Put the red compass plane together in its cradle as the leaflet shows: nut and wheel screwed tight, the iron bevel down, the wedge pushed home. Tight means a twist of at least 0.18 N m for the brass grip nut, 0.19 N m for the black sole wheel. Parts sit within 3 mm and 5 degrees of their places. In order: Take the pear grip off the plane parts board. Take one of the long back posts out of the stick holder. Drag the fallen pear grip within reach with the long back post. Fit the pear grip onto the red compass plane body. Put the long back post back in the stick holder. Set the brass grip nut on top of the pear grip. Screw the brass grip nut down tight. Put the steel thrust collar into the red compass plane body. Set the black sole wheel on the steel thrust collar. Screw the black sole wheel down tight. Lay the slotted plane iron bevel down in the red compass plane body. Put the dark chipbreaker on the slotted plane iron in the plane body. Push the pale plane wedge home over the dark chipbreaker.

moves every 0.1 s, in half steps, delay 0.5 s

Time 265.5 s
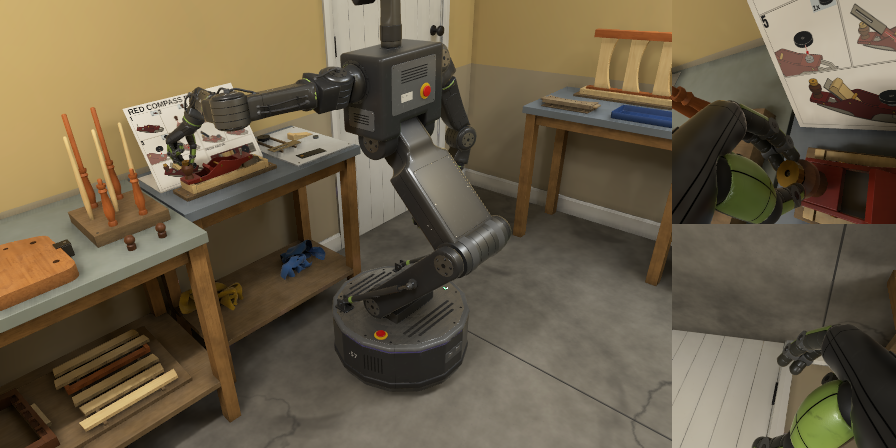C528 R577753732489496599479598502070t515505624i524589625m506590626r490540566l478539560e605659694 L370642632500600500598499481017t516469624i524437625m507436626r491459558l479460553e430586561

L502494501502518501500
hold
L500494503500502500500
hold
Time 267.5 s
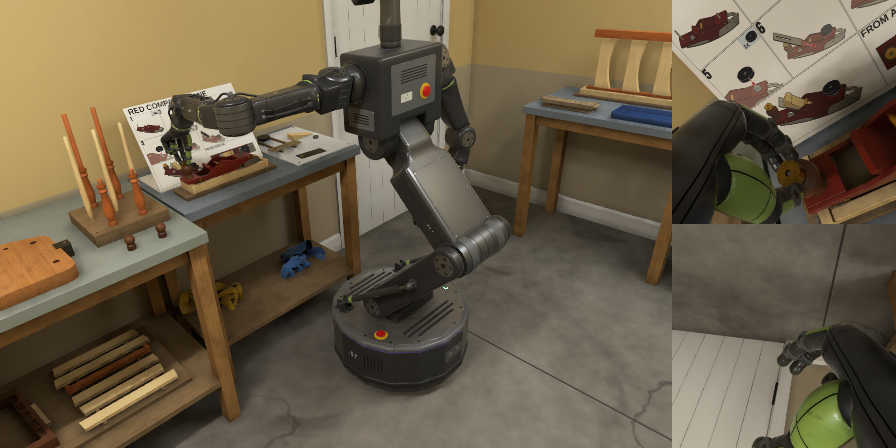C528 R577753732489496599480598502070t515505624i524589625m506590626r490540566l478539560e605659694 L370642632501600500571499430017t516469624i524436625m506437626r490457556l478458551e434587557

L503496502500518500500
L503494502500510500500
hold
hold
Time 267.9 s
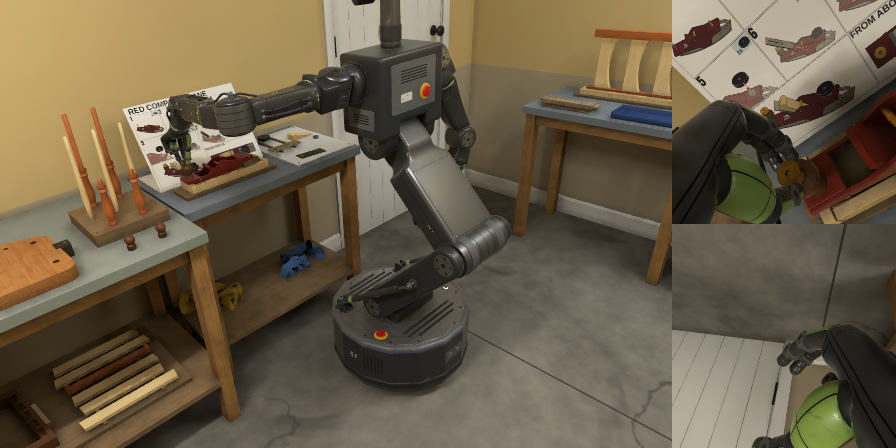C528 R577753732489496599480598502070t515505624i524589625m506590626r490540566l478539560e605659694 L370642632500600500565499424017t516469624i524436625m506437626r490457556l478458551e434587557

L503494502500506500500
L503494502500512500500
L502494504500514500500
L502494504501514498500t499469487
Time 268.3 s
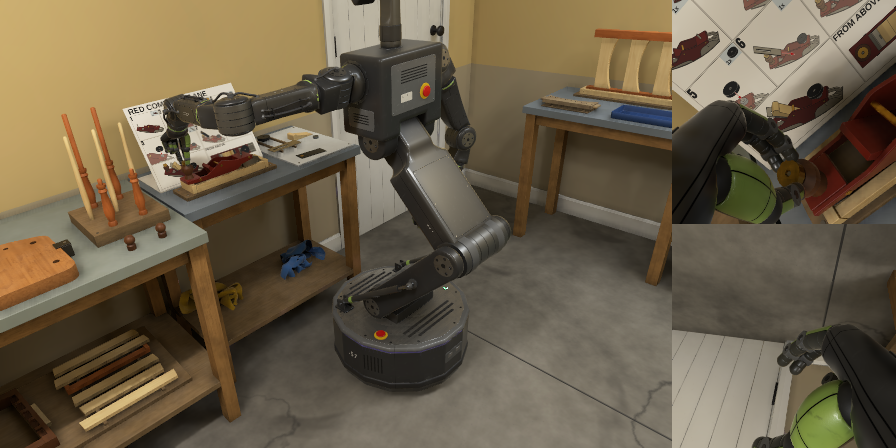C528 R577753732489496599480598502070t515505624i524589625m506590626r490540566l478539560e605659694 L370642632500600500556500417017t516469624i524436625m506437626r490457556l478458551e433587557

hold
hold
L503494502
hold
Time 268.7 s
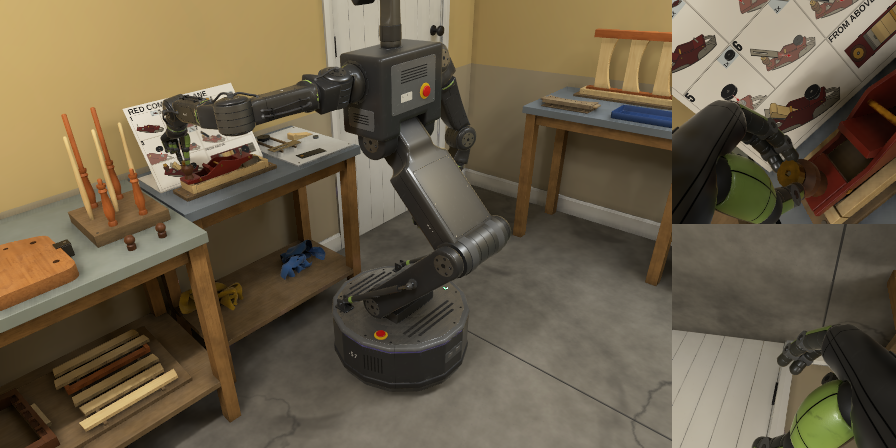C528 R577753732489496599480598502070t515505624i524589625m506590626r490540566l478539560e605659694 L370642632500600500553500415017t516469624i524436625m506437626r490457556l478458551e433587557

hold
L503494502498506499500
L503494502500512500500
L503494502500514500500
L503494502500512500500
L503494502500508500500
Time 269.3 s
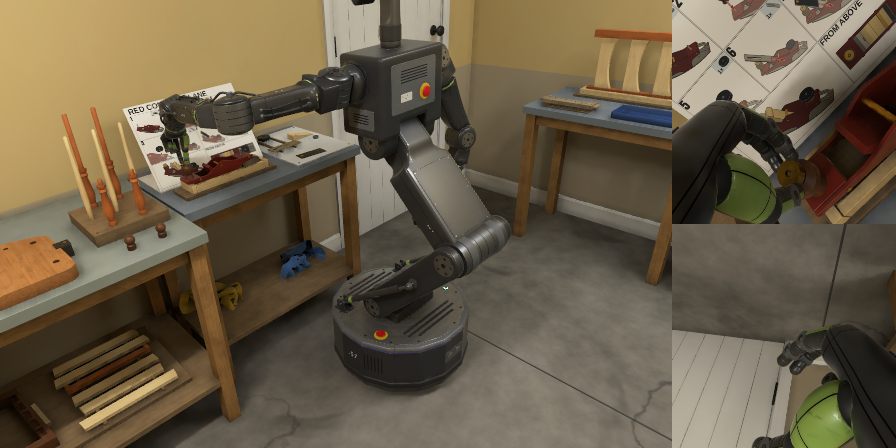C528 R577753732489496599480598502070t515505624i524589625m506590626r490540566l478539560e605659694 L370642632500600500548500412017t516469624i523436625m506437626r490457556l478458551e433587558

hold
hold
L503494502500506500500
L503494502500512500500
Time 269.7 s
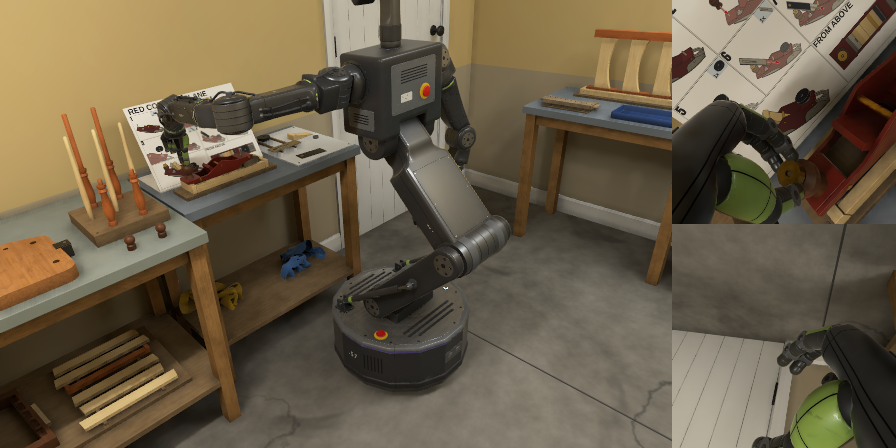C528 R577753732489496599480598502070t515505624i524589625m506590626r490540566l478539560e605659694 L370642632500600500542500409017t516469624i523436625m506437626r490457556l478458551e432587559

L503494502500514500500
L503496502500512500500
L503496502500508500500
hold
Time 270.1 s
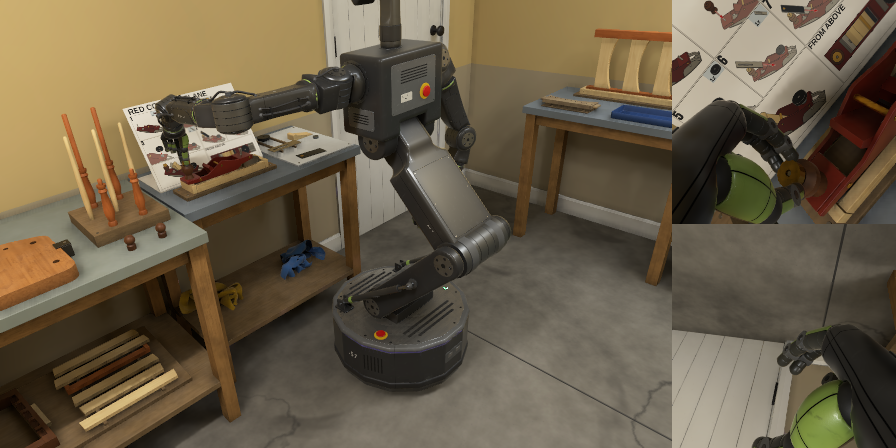C528 R577753732489496599480598502070t515505624i524589625m506590626r490540566l478539560e605659694 L370642632500600500539500408017t516469624i523436625m506437626r490457556l478458551e432587559

hold
L503494502498506499500
L503494502498512499500
L502494501500514500500
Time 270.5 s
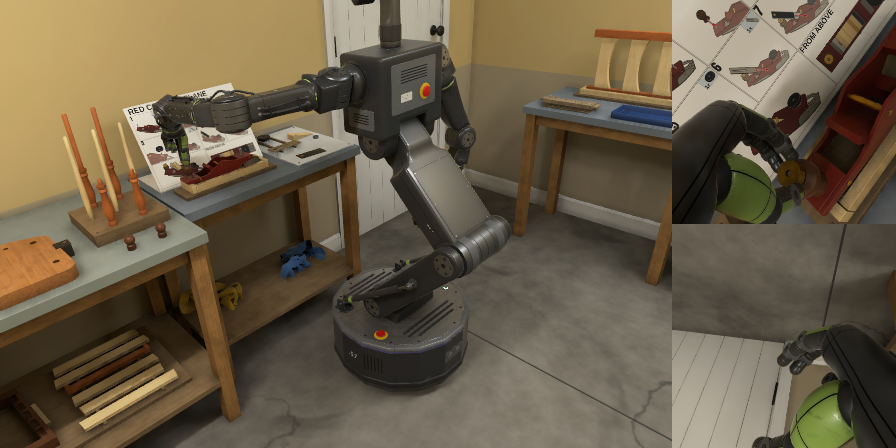C528 R577753732489496599480598502070t515505624i524589625m506590626r490540566l478539560e605659694 L370642632500600500531500405017t516469624i523436625m506437626r490457556l478458551e431586560

L502494501500514500500
L503494502t497469487
hold
hold
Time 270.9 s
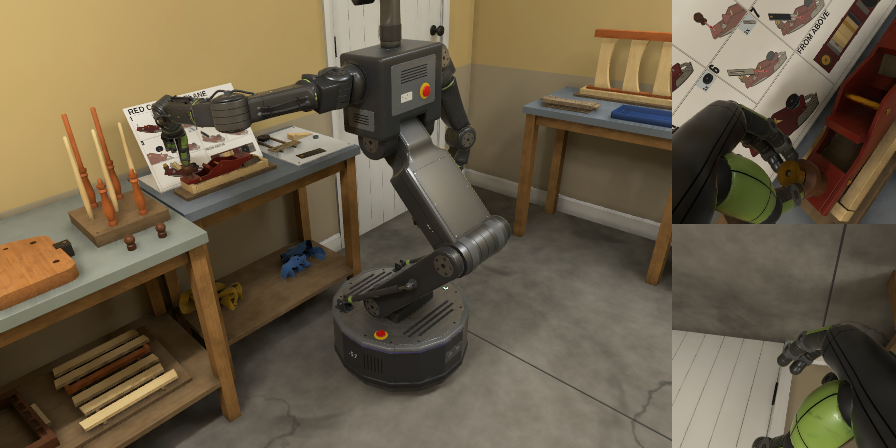C528 R577753732489496599480598502070t515505624i524589625m506590626r490540566l478539560e605659694 L370642632500600500529500404017t516469624i523436625m506437626r490457556l478458551e431586561

L504494501500508500500
L503494500501514498500
hold
L502496501500504500500
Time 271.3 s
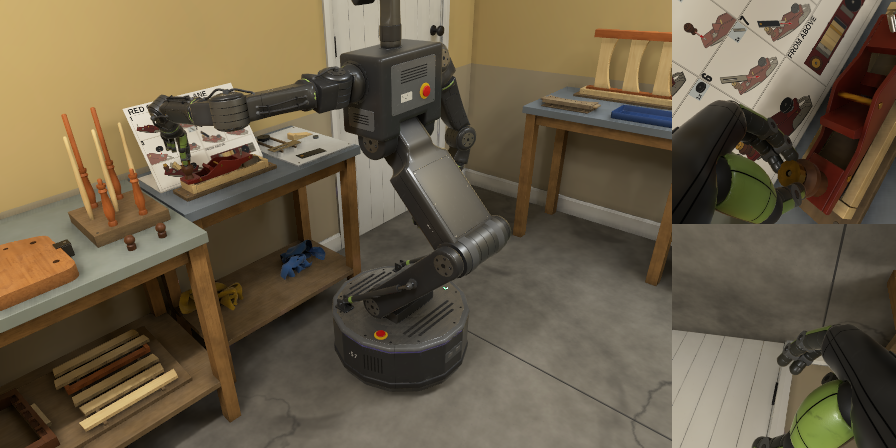C528 R577753732489496599480598502070t515505624i524589625m506590626r490540566l478539560e605659694 L370642632500600500521500402017t516469624i523436625m506438626r490457556l478458551e430586562

hold
hold
L503494502500506500500
L503494502500512500500t496469487i498517494
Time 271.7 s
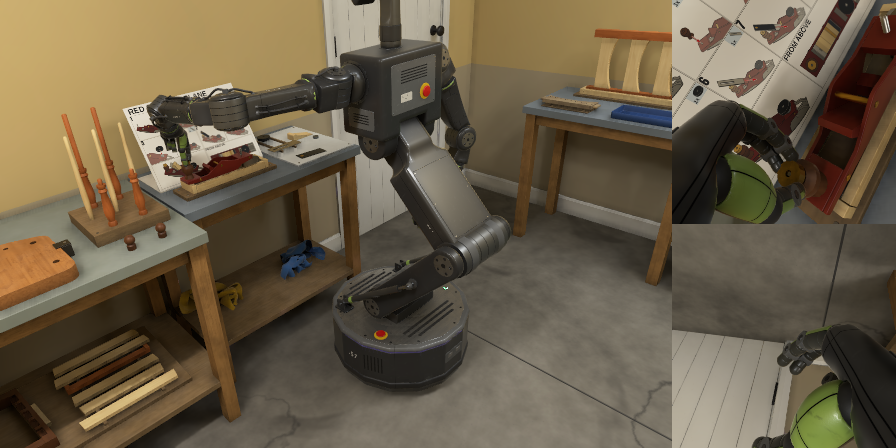C528 R577753732489496599479598502070t515505624i524589625m506590626r490540566l478539560e605659694 L370642632500600500516500401017t516469624i523436625m505438626r490457556l478458551e429586563

L502494501498514499500
L502494501500514500500
hold
hold
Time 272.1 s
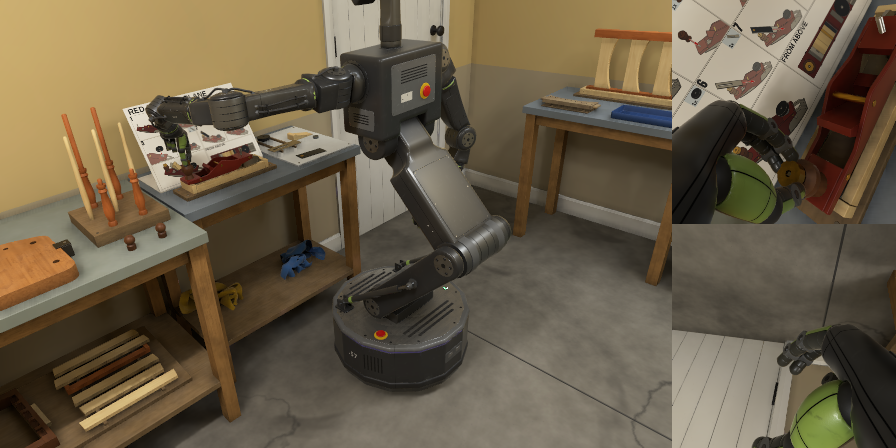C528 R577753732489496599480598502070t515505624i524589625m506590626r490540566l478539560e605659694 L370642632500600500514500401017t516469624i524436625m505438626r490457556l478458551e429585563

hold
L503496500498510499500
L503496500498516499500t495469487e492490514
Re500500500 L504496501500512500500
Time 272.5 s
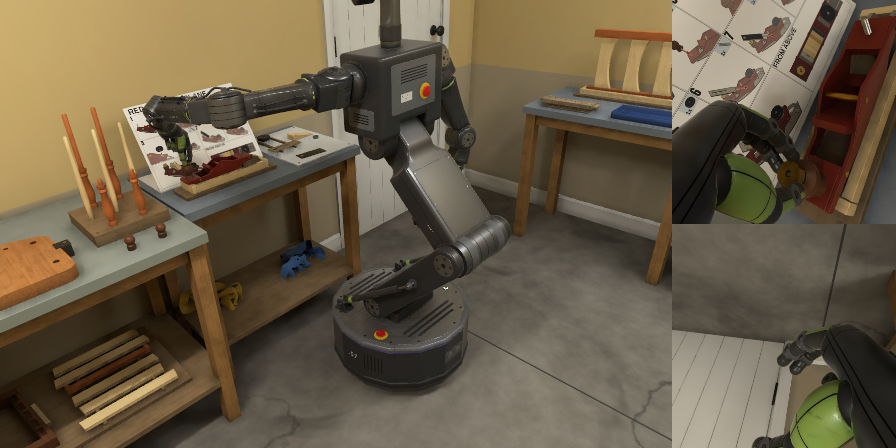C528 R577753732489496599480598502070t515505624i524589625m506590626r490540566l478539560e605659694 L370642632500600500506500400016t516469624i525437625m505438626r490457556l478458551e428585565

hold
hold
hold
L502498501500500500500
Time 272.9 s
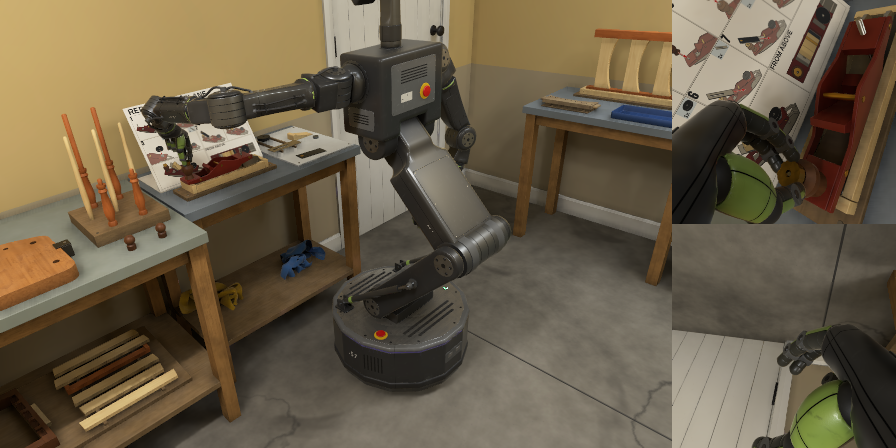C528 R577753732489496599480598502070t515505624i524589625m506590626r490540566l478539560e605659694 L370642632501600500500500400016t516469624i525437625m505437626r490457556l478458551e427584566

hold
hold
hold
Lt495473489i497514495m500514494
Lt497488497i498506498m501506498
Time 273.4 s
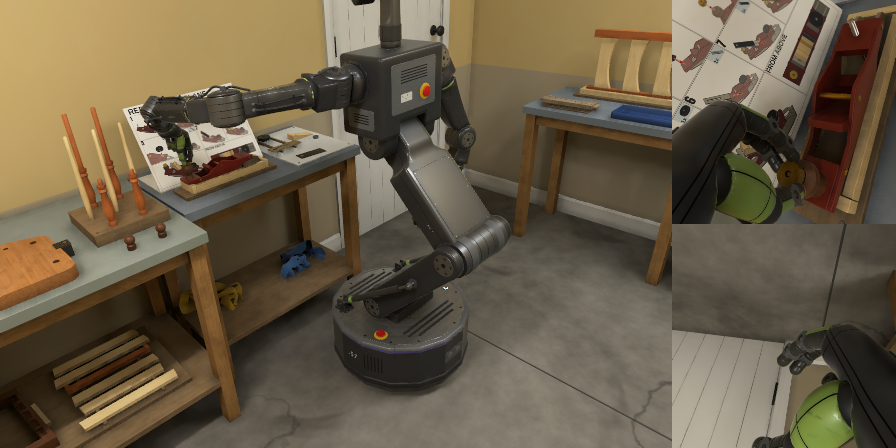C528 R577753732489496599480598502070t515505624i524589625m506590626r490540566l478539560e605659694 L370642632500600500499500400016t516469625i525437625m505437626r490457556l478458551e427585566

Lt500501500i500499500m500499500
Lt500503500i500497500m500497500
Lt500504500i501496500m500495500
Lt499509499i500491500m500492499r500502504l500501503
Lt499507499i499493500m501493499r500501503
Lt499504499i499497500m501496499r500502507l501502506
Lt499500500m501500500r500500504l500501503
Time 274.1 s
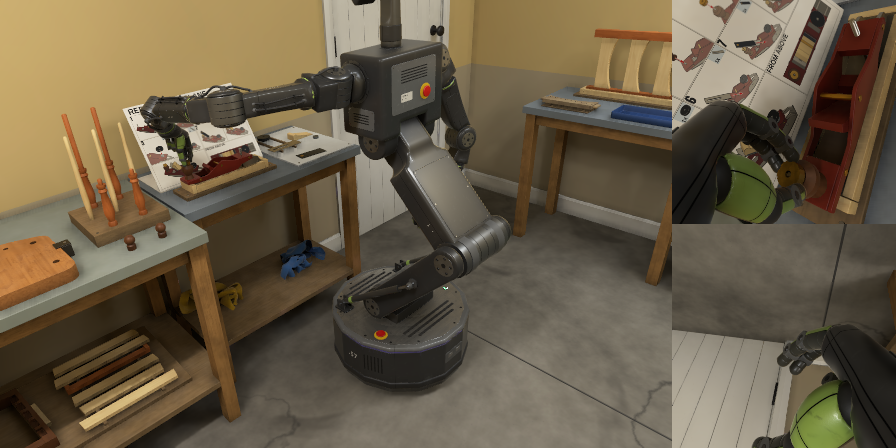C528 R577753732489496599479598502070t515505624i524589625m506590626r490540566l478539560e605659694 L370642632500600500499500400018t516470625i524436625m505437626r490457556l478458551e427585566

Lr500500504l500500503
Lr500500502l500500502
Lr500500502
hold
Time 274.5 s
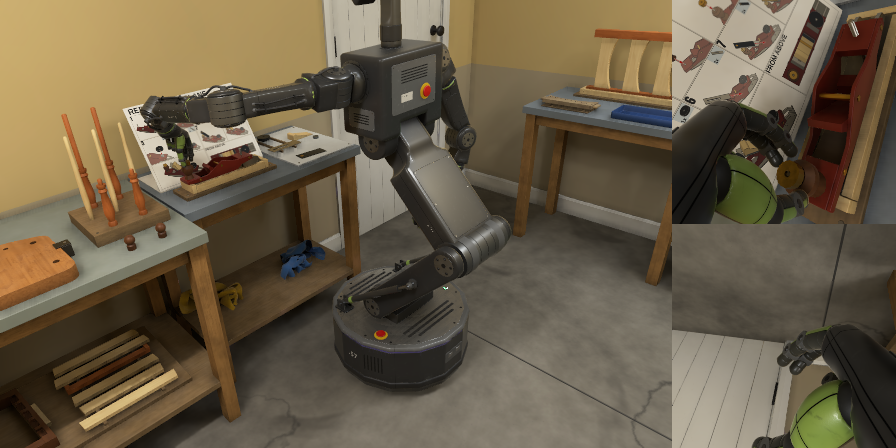C528 R577753732489496599479598502070t515505624i524589625m506590626r490540566l478539560e605659694 L370642631500600500499500400033t516477624i525429625m505429625r490458558l478459553e427585566

Lr500500502l501500501
Lr500501501
L500490503t500504500i500496500m500496500r500501501
L502472501497502500500r500501501l500501501
L511460513497498500500m500497500
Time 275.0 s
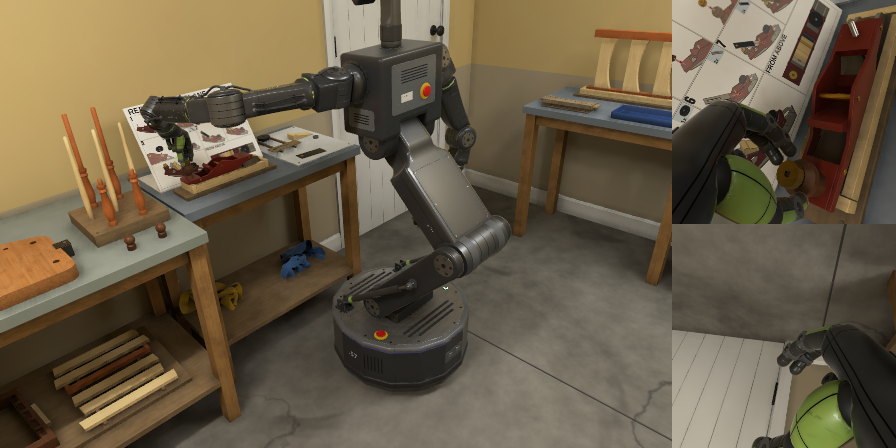C528 R577753732489496599479598502070t515505624i524589625m506590626r490540566l478539560e605659694 L370642631500600500499500400033t515477624i524429625m506429625r490459564l478460558e427585566

L530464536500486500500
L552476562500474500500
L571490583499466502500
L580500594499460502500
L584506599500458500500
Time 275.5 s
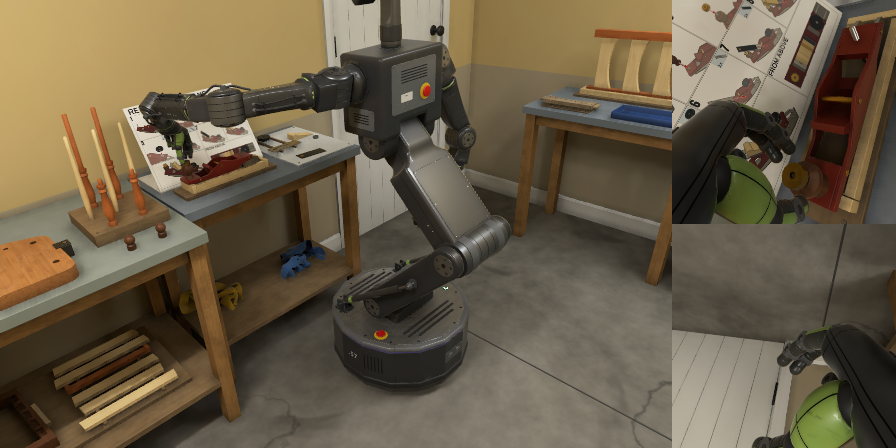C528 R577753732489496599479598502070t515505624i524589625m506590626r490540566l478539560e605659694 L370638632500600499498499400040t515480624i524426625m506425625r490460566l479461559e427584566

L584508599500458500500
L582510598500460500500e472480549
L582510598502458501500e465468573
L583506601502458501500e460470597
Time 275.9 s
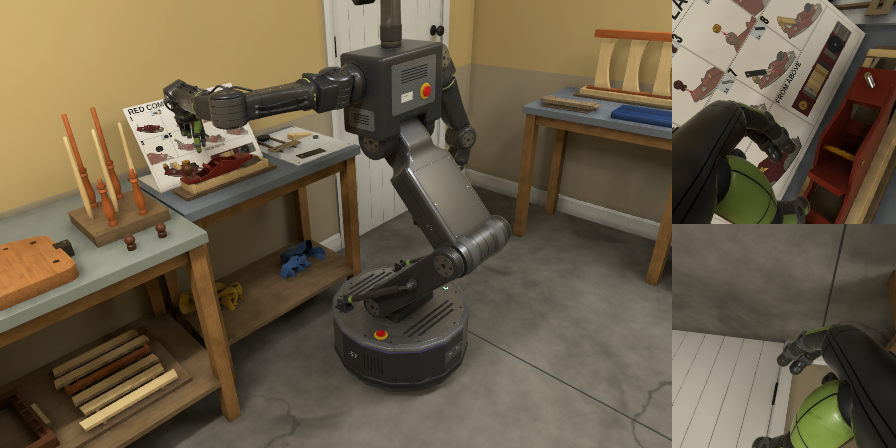C528 R577753732489496599479598502070t515505624i524589625m506590626r490540566l478539560e605659694 L385634649500600499522499403041t515481624i524425625m506425625r490460566l479461560e429585563

L582506598502458501500e462472618
L584508599500458500500e469474640
L583506601500458500500e480478653
L584506599502458501500e497484665
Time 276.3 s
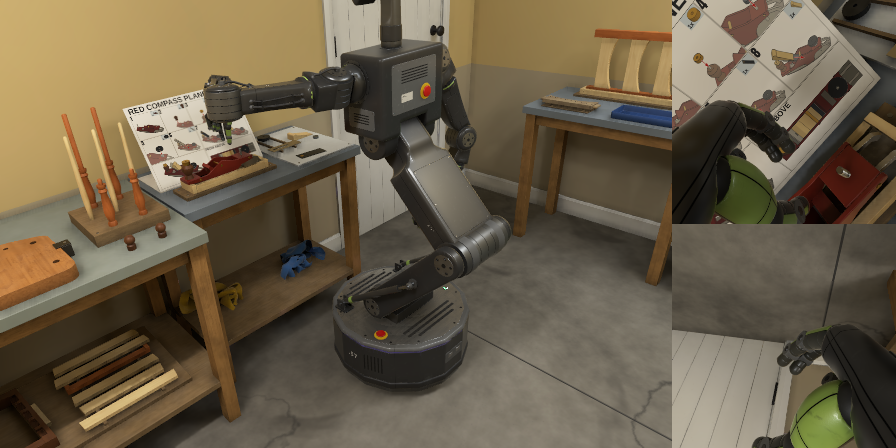C528 R577753732489496599479598502070t515505624i524589625m506590626r490540566l478539560e605659694 L401637667500600499547499412041t515481624i524425625m506425625r490460566l479461560e425582570

L582508598502458501500e517488669
L583508596500458500500e535498668
L585506598500460500500e553504660
L585508598502460501500e568512652
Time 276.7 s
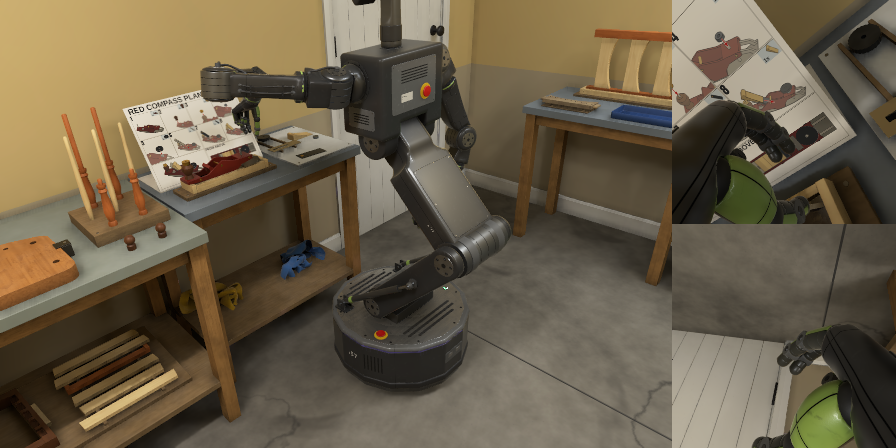C528 R577753732489496599479598501070t515505624i524589625m506590626r490540566l478539560e605659694 L419638689500600499571499430041t515481624i524425625m506425625r490460566l479461560e417576595

L583508596502460501500e584518641
L586508596500460500500e596522627
L585510595500462500500e605540614
L581518593502464501500e611568599
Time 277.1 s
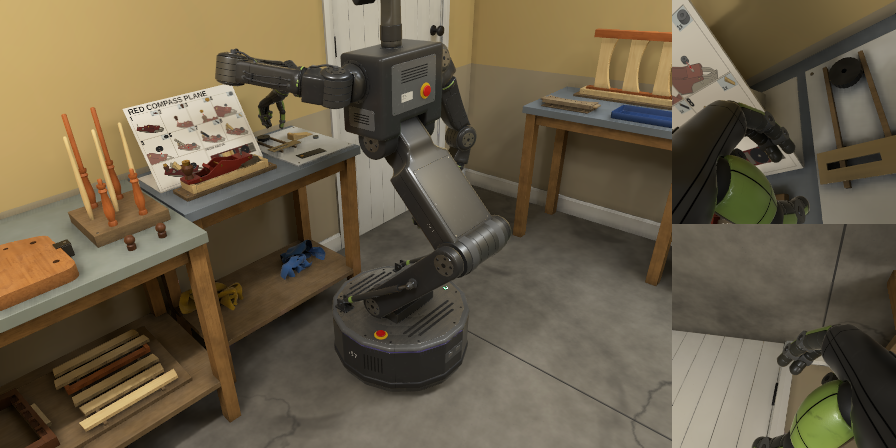C528 R577753732489496599479598501070t515505624i524589625m506590626r490540566l478539560e605659694 L440640713501600499591499459041t515481624i524425625m506425625r490460566l479461560e423574640

L572534578502470501500e610588576
L549554552502480501500e588578548
L525564527502490501500
L510558514
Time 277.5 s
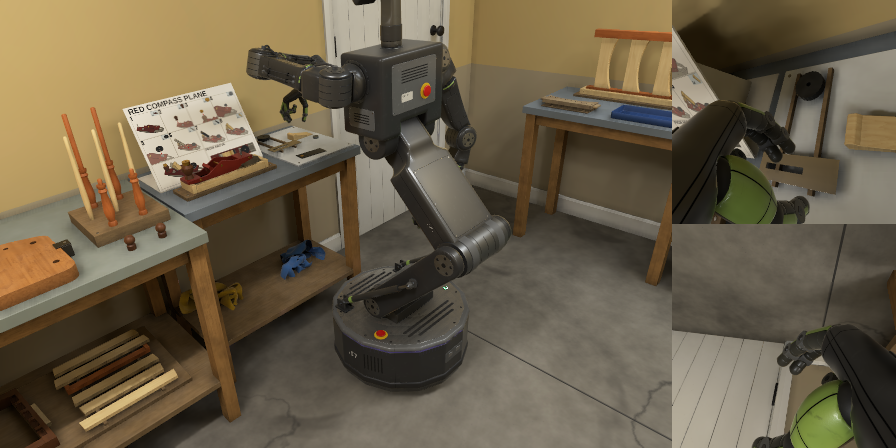C528 R577753732489496599479598501070t515505624i524589625m506590626r490540566l478539560e605659694 L456642732501600499599499485041t515481624i524425625m506425625r490460566l479461560e438577662

L503544507
L500528503
L502514501
L501504498
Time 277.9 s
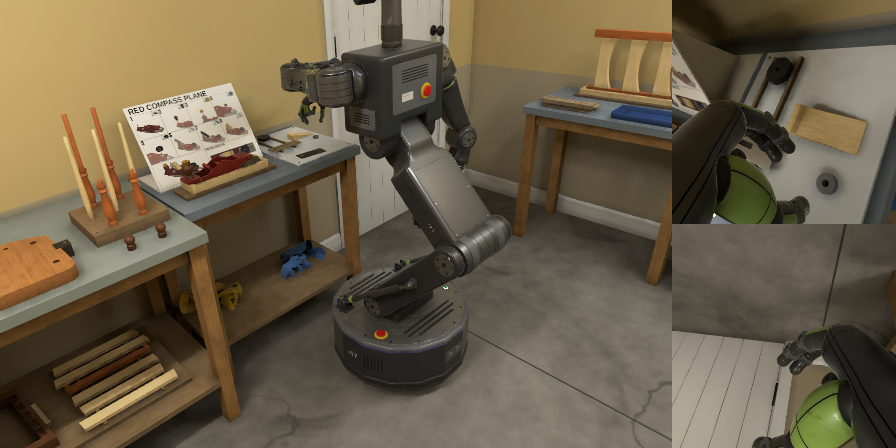C528 R577754732489496599479598501070t515505624i524589625m506590626r490540566l478539560e605659694 L469652747501600499600499505041t515481624i524425625m506425625r490460566l479461560e460593679

hold
L498498499
hold
hold
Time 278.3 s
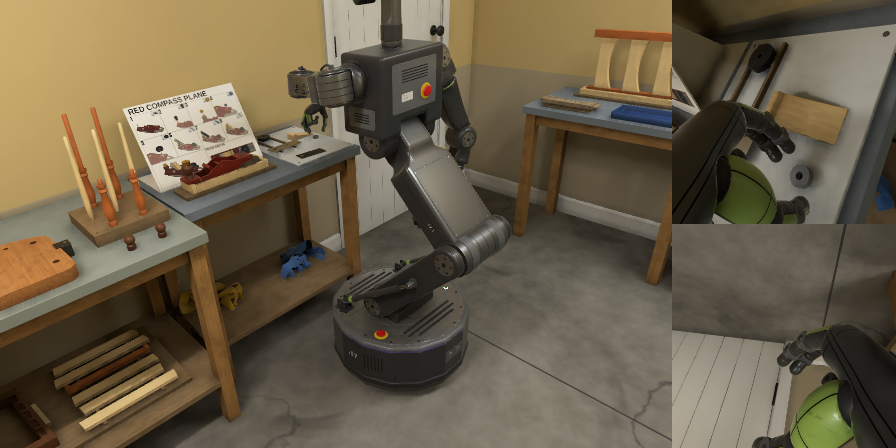C528 R577754732489496599479598501070t515505624i524589625m506590626r490540566l478539560e605659694 L470661748500600499600500505041t515481624i524425625m506425625r490460566l479461560e466599680

hold
hold
L498498496
L496498495
hold
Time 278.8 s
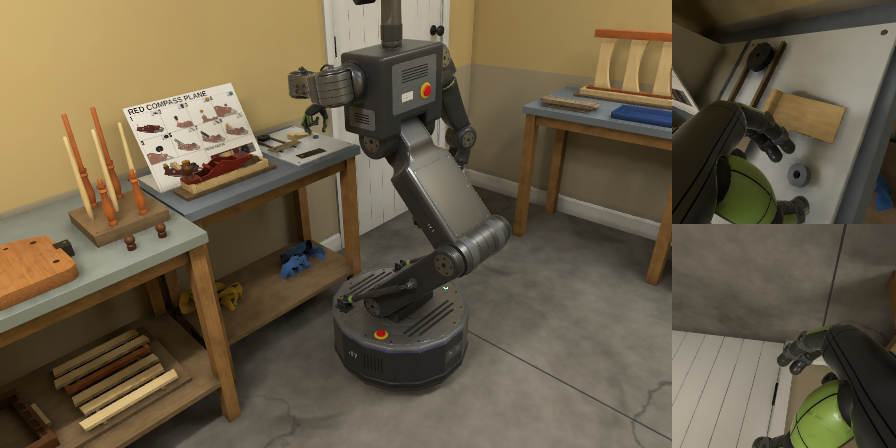C528 R577754732489496599479598501070t515505624i524589625m506590626r490540566l478539560e605659694 L470661748500600500600500505041t515481624i524425625m506425625r490460566l479461560e466600680

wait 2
L498498499500498500500t500498500i500501500m500501500
L494500498t501493499i499503499m500503499r500500499l500500499
L492504497t500498500i500501500m500501500r499500500l501500500
L493508495t500493499i500503500m500503499r500500499l500500499
